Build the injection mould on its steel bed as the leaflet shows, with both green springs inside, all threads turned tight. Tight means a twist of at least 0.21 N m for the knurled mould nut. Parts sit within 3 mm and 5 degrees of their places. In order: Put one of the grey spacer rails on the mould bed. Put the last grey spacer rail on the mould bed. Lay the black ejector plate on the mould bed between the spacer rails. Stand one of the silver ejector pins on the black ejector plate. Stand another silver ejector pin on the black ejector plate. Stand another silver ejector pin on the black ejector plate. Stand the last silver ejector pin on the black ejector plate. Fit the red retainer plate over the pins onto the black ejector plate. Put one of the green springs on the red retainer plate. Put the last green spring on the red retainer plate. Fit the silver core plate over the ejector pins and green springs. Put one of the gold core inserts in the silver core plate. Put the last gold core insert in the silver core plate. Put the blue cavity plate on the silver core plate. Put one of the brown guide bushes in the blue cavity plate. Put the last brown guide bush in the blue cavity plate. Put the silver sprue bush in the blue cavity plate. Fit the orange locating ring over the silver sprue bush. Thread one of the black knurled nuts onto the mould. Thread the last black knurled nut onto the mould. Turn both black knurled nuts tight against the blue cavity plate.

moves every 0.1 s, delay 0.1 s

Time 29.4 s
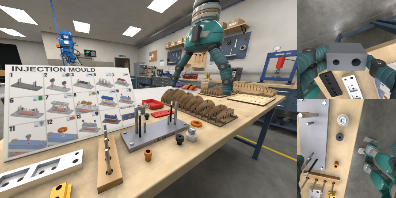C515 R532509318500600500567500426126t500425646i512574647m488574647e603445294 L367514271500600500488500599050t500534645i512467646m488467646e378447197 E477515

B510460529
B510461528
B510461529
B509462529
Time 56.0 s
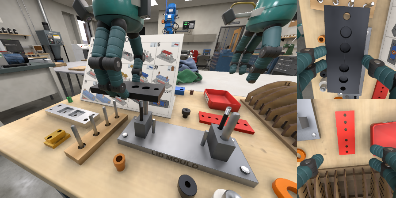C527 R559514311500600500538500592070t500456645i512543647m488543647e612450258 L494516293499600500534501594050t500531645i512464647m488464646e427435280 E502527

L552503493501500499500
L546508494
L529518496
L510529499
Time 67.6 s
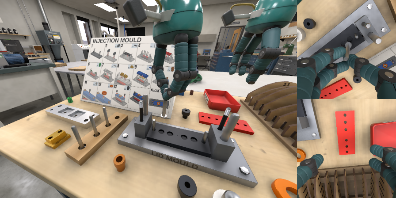C527 R559514311500600500538500592070t500456645i512543647m488543647e612451258 L508523294499600492449506586000t500508645i512491647m488497645e442437282 E502527

L499509500
hold
L500500500
hold
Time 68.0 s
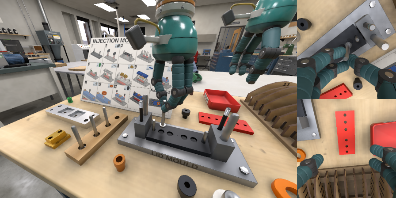C527 R559514311500600500538500592070t500456645i512543647m488543647e612451258 L508527294500600492449506586000t500508645i512491647m488497645e442439282 E502527

L499503500
L498509501
L498511501
L499508500
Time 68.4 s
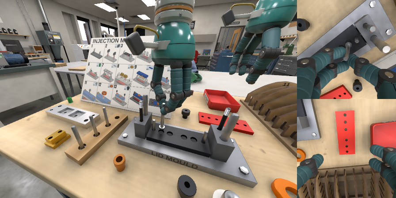C527 R559514311500600500538500592070t500456645i512543647m488543647e612451258 L508530294500600492449507586000t500508645i512491647m488497645e442440283 E502527

L500505500
L500505500
L500504500
hold
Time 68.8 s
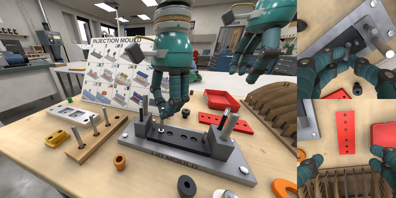C527 R559514311500600500538500592070t500456645i512543647m488543647e612451258 L508532295500600492449507586000t500508645i512491647m488497645e442441283 E502527

hold
hold
L500502500t500498499i500505498m500501500
L500503500t500501500i500501500m500501500
Lt500502500i500498500m500498500
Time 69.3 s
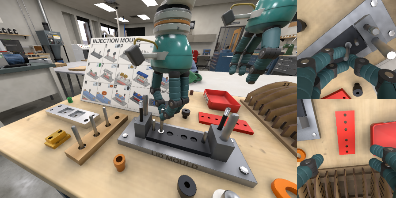C527 R559514311500600500538500592070t500456645i512543647m488543647e612451258 L508533294500600492449507586000t500509645i512491647m488498645e442442283 E502527

L500499500t500503500i500497500m500497500
L500489500t500503500i500496500m500495500
L499476500t500508500i500492500m500489501
L496464501t500508500i500492499m500487501
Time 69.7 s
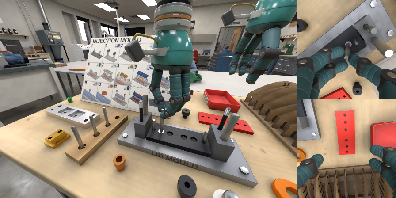C527 R559514311500600500538500592070t500456645i512543647m488543647e612451258 L508528294500600492449507586006t500513645i512487647m488493645e441439282 E502527

L488460502501499500500
L472473506502498500500t500504501i500497500m500493501
L457490511502498500500
L450503513502497500500
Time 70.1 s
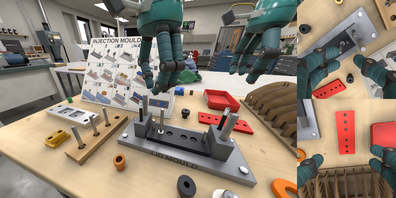C527 R559515311500600500538500592070t500456645i512543647m488543647e612451258 L496517297500600495447504585021t500520645i512481647m488482646e429432279 E502527

L450507513503497500500
L453512512503498500500e464500491
L457516511502498501500
L467516508501498501500
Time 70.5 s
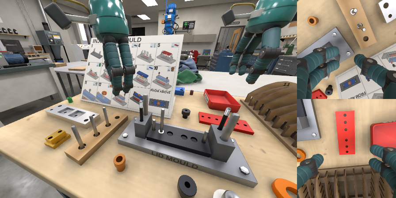C527 R559514311500600500538500592070t500456645i512543647m488543647e612451258 L476521303500600499444501583022t500520646i512481647m488482646e413433276 E502527

L477513506501499500500
L488507503m500499500
hold
hold
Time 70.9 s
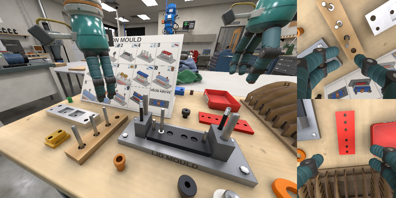C527 R559514311500600500538500592070t500456645i512543647m488543647e612450258 L470525304501600500444501583022t500520646i512481647m488481646e409434275 E502527

hold
L500509500
L500519500
L500523500
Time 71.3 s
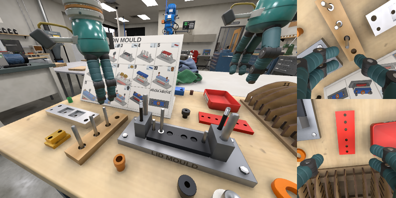C527 R559514311500600500538500592070t500456645i512543647m488543647e612451258 L470529304500600499444501583023t500520646i512481647m488481646e409436276 E502527

L500521501
L500518500501500500500
L500513500
L500507500
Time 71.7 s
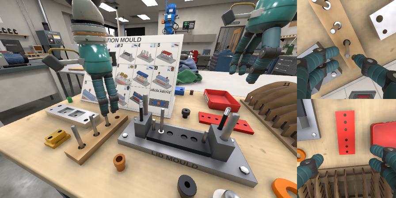C527 R559514311500600500538500592070t500456645i512543647m488543647e612451258 L470536304500600500443500582023t500520646i512481647m488481646e411440278 E502527

L500502500
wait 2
L499500500
hold
L499500500
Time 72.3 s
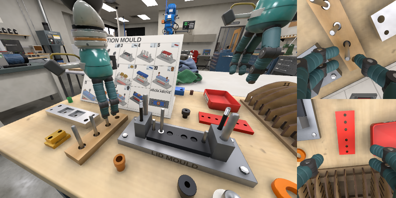C527 R559514311500600500538500592070t500456645i512543647m488543647e612451258 L470537304500600500443500582023t500520646i512481647m488481646e410440278 E502527

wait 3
Lt500494500i500505500m500504500
hold
Lt500494500i500506500m500504500
Lt500494500i500506500m500505500
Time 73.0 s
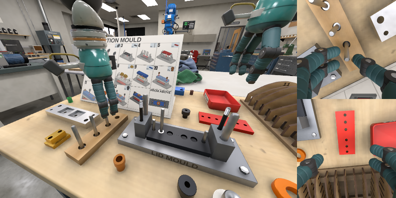C527 R559514311500600500538500592070t500456645i512543647m488543647e612451258 L470537304500600500443500582015t500516646i512485647m488484646e410440278 E502527

Lt500494500i500506500
Lt500494500i500506500m500505500
Lt500494500i500506500m500505500
Lt500499499i500501499m500505500
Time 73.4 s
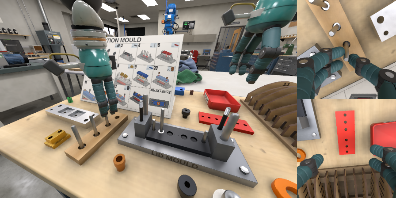C527 R559514311500600500538500592070t500456645i512543647m488543647e612451258 L470537304500600500443500582003t500510646i512490647m488488646e410440278 E502527

Lt500500499m500505500
Lm500505500
Lt500496499i500504499m500500499
Lt500493498i500506499m500502499
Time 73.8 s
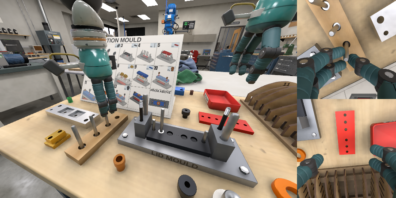C527 R559514311500600500538500592070t500456645i512543647m488543647e612451258 L470537304500600500443500582001t500510646i512490647m488494647e410440278 E502527

Lt500490497i500508498m500503498
Lt500492497i500508497
L500495500i500509496
L500486500i500510496
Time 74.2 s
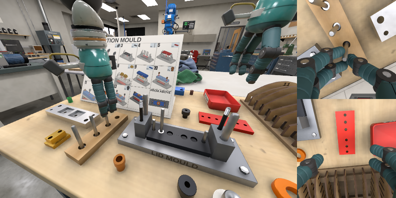C527 R559514311500600500538500592070t500456645i512543647m488543647e612451258 L470537304500600500443500582000t500507645i512490648m488496645e410440278 E502527

L500474500
L500464500
L503456499e498477488
L506451498499502500500
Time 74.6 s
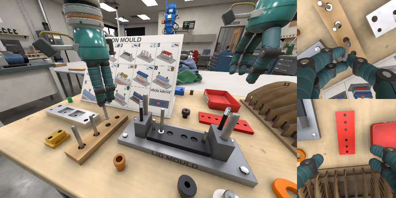C527 R559514311500600500538500592070t500456645i512543647m488543647e612450258 L470524304500600501443500582000t500507645i512490647m488496645e408433274 E502527

L516454495499507501500
L529464491499512501500
L539475489499516501500
L542485488498518501500
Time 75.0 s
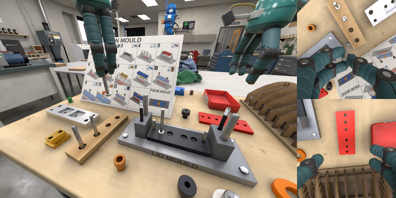C527 R559515311500600500538500592070t500456645i512543647m488543647e612451258 L479507302500600500455500589000t500507645i512490647m488496645e415426273 E502527

L543492487498519501500
L543496487499518501500
L543498487499518501500
L543499487498518501500
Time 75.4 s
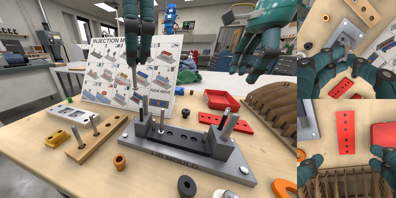C527 R559514311500600500538500592070t500456645i512543647m488543647e612451258 L497504296497600498481502598000t500507645i512490647m488496645e431427277 E502527

L543500488498518501500e540504504
L543500488498518500500e540504502
L542503487498518500500
L541506487499518500500
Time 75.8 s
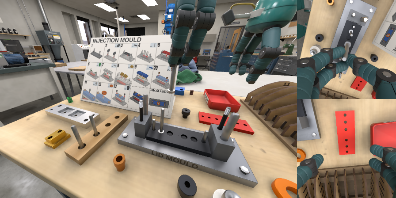C527 R559514311500600500538500592070t500456645i512543647m488543647e612450258 L515503290495600495508505600000t500507645i512490647m488496645e449429278 E502527

L532515491499514500500
L517528495499507500500
L505537499
L501538500500501499500
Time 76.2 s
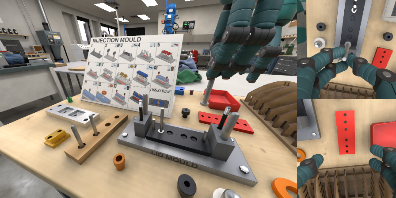C527 R559514311500600500538500592070t500456645i512543647m488543647e612450258 L527512287494600494524507597000t500507645i512490647m488496645e459436279 E502527

L500534501
L500529500
L499520500
hold
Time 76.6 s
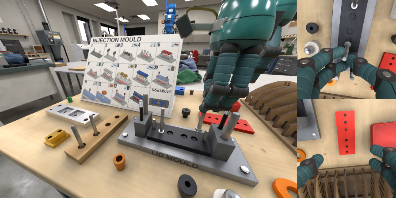C527 R559514311500600500538500592070t500456645i512543647m488543647e612450258 L527526287494600494525507597000t500507645i512490647m488496645e460443281 E502527

hold
hold
hold
L500505501
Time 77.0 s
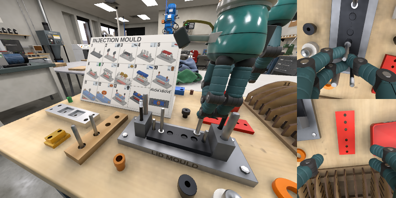C527 R559514311500600500538500592070t500456645i512543647m488543647e612450258 L527527287495600495525507597000t500507645i512490647m488496645e460443281 E502527

L499510502
L499510501
L499506500
L500505500
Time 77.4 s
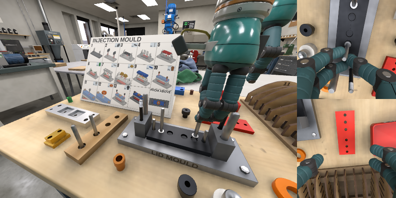C527 R559514311500600500538500592070t500456645i512543647m488543647e612450258 L526530287495600495525507597000t500507645i512490647m488496645e460445282 E502527

L500505500
L500503500
L500501500
Li500511495
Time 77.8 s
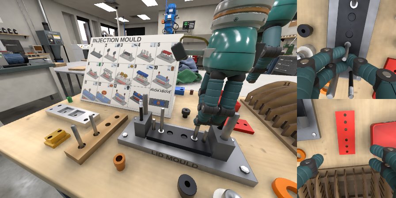C527 R559514311500600500538500592070t500456645i512543647m488543647e612450258 L526531287495600495525507597000t500507645i512490647m488496645e460446282 E502527

hold
L500500500t500496498i500508496
L500501500t500499499i500503499m500501500
L500502500t500501500i500499500m500499500
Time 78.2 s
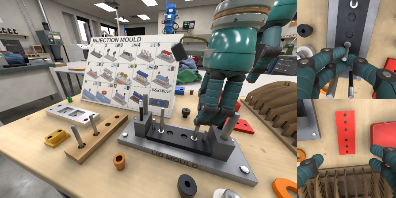C527 R559514311500600500538500592070t500456645i512543647m488543647e612450258 L526532287495600495525507597000t500507645i512490647m488496645e460446282 E502527

Lt500502500i500498500m500497500
L500498500t500503500i500496500m500496500
L500488500t500504500i500496500m500495500
L499477500t500511500i500490500m500489501
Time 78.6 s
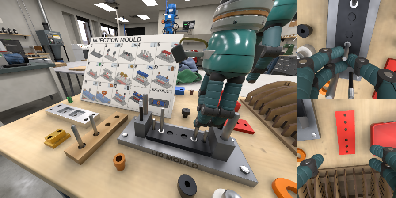C527 R559514311500600500538500592070t500456645i512543647m488543647e612450258 L526531287495600494525507597003t500510646i512487647m488493645e460445282 E502527

L496466500500498500500i500494499m500489501
L491462501501496500500
L477474503501491500500m500495501
L463490504501485500500
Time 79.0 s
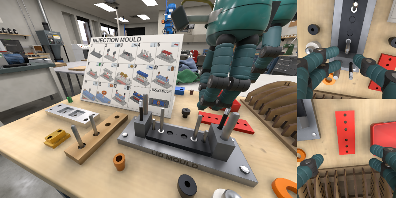C527 R559514311500600500538500592070t500456645i512543647m488543647e612450258 L523517288495600496521505598021t500520646i512481646m488483646e453436280 E502527

L457499505501483500500
L457500506502483500500e461486496
L457500506502483500500
L458500505501483499500
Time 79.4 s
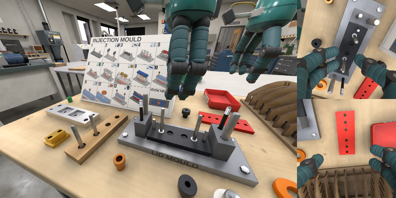C527 R559514311500600500538500592070t500456645i512543647m488543647e612450258 L505517290496600497496503600022t500520646i512481646m488482647e436431279 E502527

L458503505501482499500
L457504506501482500500
L457506506501483500500
L457510505501483499500
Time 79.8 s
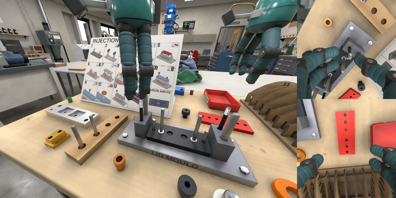C527 R559514311500600500538500592070t500456645i512543647m488543647e612451258 L487518293498600498469501595022t500520646i512481646m488482647e419429276 E502527

L459513505501484499500
L462514504501485500500e472502490
L469513504501488500500e479501491
L479509503501491500500
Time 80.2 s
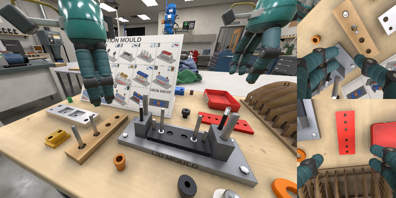C527 R559514311500600500538500592070t500456645i512543647m488543647e612450258 L470523295500600500448500585022t500520646i512481646m488482647e406430272 E502527

L489505501
hold
R500500500 L500500501500500500500
hold
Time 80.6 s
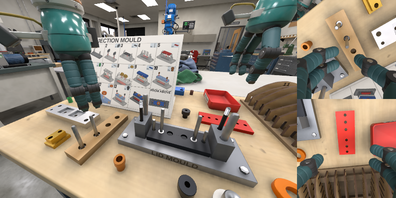C527 R559514311500600500538500592070t500456645i512543647m488543647e612451258 L466525295500600500443500582022t500520646i512481646m488482647e404431271 E502527

hold
hold
L501508500
L501517500
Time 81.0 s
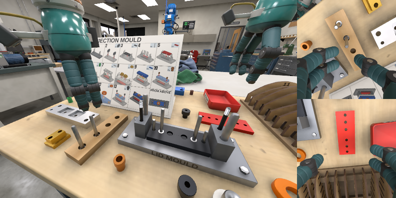C527 R559514311500600500538500592070t500456645i512543647m488543647e612451258 L466527295500600500443500582022t500520646i512481646m488482647e405432271 E502527

L500522500
L499521501
L500517500
L500514500
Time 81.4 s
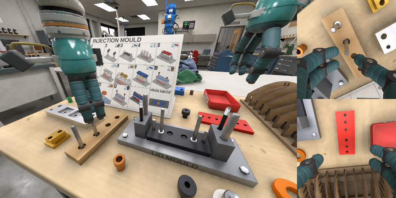C527 R559514311500600500538500592070t500456645i512543647m488543647e612450258 L466535295500600500443500582022t500520646i512481646m488482647e406436274 E502527

L500508500
hold
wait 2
Lt500495500i500504500m500505500
hold
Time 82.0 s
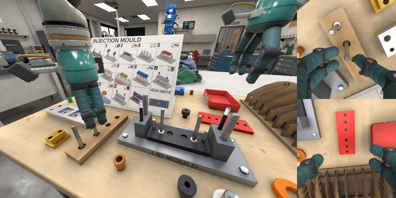C527 R559514311500600500538500592070t500456645i512543647m488543647e612450258 L466537295500600500443500582021t500520646i512481646m488482647e407437275 E502527

Lt500495500i500504500m500505500
Lt500495500i500504500m500505500
Lt500495500i500504500m500505500
Lt500495500i500504500m500505500
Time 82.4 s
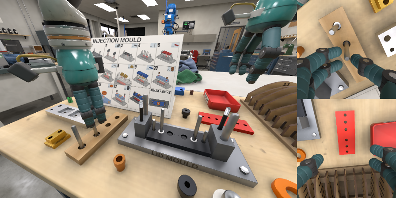C527 R559514311500600500538500592070t500456645i512543647m488543647e612451258 L466537295500600500443500582009t500513646i512486646m488488647e407437275 E502527

Lt500495500i500505500m500505500
Lt500495500i500505500m500505500
Lt500495500i500505500m500505500
Lt500498499i500501499m500501499
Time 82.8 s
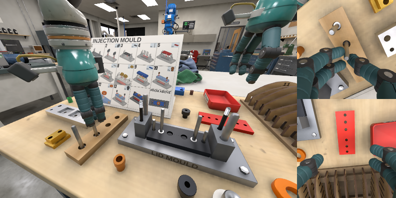C527 R559514311500600500538500592070t500456645i512543647m488543647e612451258 L466537295500600500443500582000t500508646i512490647m488494647e407437275 E502527

Lt500496497i500503498m500502498
Lt500493496i500506497m500503498
L500495500
L500485500t500495498m500503499
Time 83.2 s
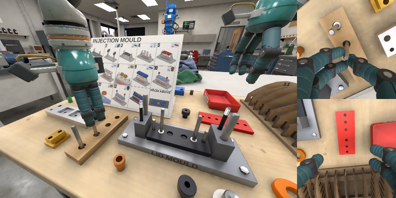C527 R559514311500600500538500592070t500456645i512543647m488543647e612451258 L466536295500600500443500582000t500506645i512490646m488496645e406437275 E502527

L500472500
L501462500
L503455500e496478486
L507450499e499476486
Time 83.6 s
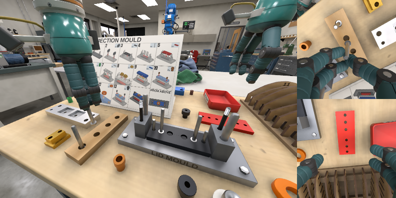C527 R559514311500600500538500592070t500456645i512543647m488543647e612450258 L466521296500600500443500582000t500506645i512490646m488496645e404430270 E502527

L517454499499501500500e509480492
L532463498498502500500e523485502
L546474498498502500500t500497499e537488509
L552488497497502500500t500499500i500504499m500500501
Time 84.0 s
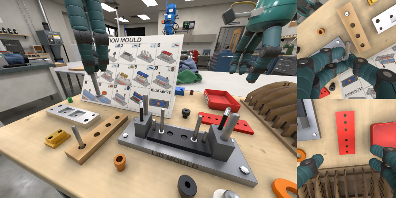C527 R559514311500600500538500592070t500456645i512543647m488543647e612451258 L478505295500600498445501583000t500506645i512490646m488496645e413422270 E502527

L555493498497502500500m500499501
L554498497497502500500
L554502497498502500500
L552506497498502499500t500497499m500501500
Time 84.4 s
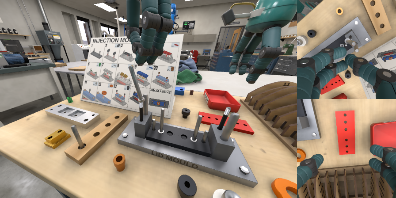C527 R559514311500600500538500592070t500456645i512543647m488543647e612450258 L502503293499600494448505585000t500506645i512493646m488495646e434424275 E502527

L540516498498502499500t500496499m500502499
L523528499t500496499i500502500m500503499
L508536500t500496498i500502499m500504498
L501538501t500495498i500503499
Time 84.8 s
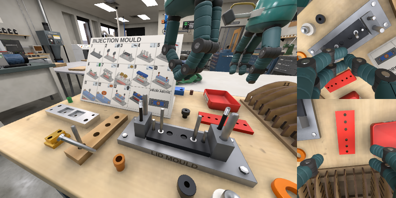C527 R559514311500600500538500592070t500456645i512543647m488543647e612450258 L514514292500600492449507586000t500504645i512494646m488496646e445431279 E502527

L499536501t500494497i500504499m500505498
L500530500t500499500i500500501m500502500
L500520500
L500509500
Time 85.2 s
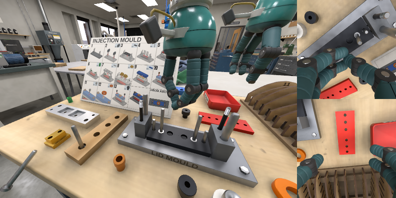C527 R559514311500600500538500592070t500456645i512543647m488543647e612450258 L513527292500600492449507586000t500504645i512494646m488496646e447437282 E502527

Lt500498499i500501499
Lm500503499
hold
hold
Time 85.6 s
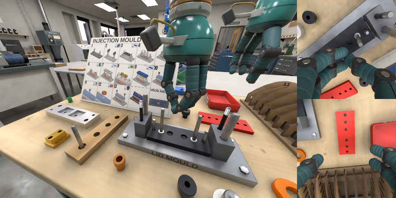C527 R559514311500600500538500592070t500456645i512543647m488543647e612450258 L514527293500600492449507586000t500504645i512494646m488496646e447437282 E502527

Li500501500
hold
hold
hold
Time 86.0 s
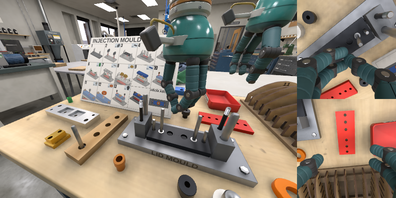C527 R559514311500600500538500592070t500456645i512543647m488543647e612450258 L514527293500600492449507586000t500505645i512494646m488496646e447437282 E502527

hold
hold
hold
hold
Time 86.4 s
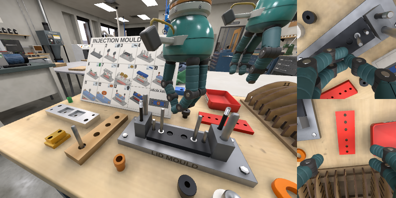C527 R559514311500600500538500592070t500456645i512543647m488543647e612450258 L514527293500600492449507586000t500505645i512494646m488496646e447437282 E502527

hold
L500487500m500502499
L500472500t500503500i500497500m500497500
L500459499500501500500t500510500i500491500m500490500
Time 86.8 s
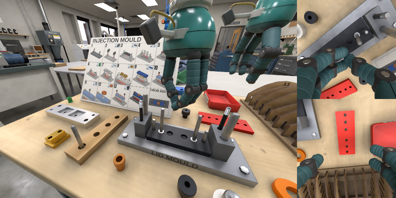C527 R559514311500600500538500592070t500456645i512543647m488543647e612450258 L514521293500600492449507586000t500505645i512494646m488496646e446434280 E502527

L498453499500502500500t500515500i500487500m500486500e494475489
L494450499501506500500i500489501
L489456499501511500500
L485471499501515499500m500496500
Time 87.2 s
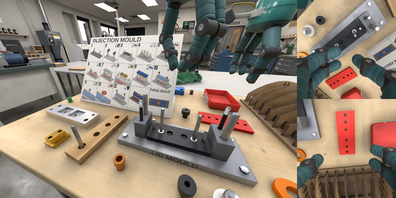C527 R559514311500600500538500592070t500456645i512543647m488543647e612450258 L511501293500600494457505590020t500519645i512482647m488483646e441424276 E502527

L483487500501518499500
L482497501501519500500
L482500500501519500500
L482500500501519500500
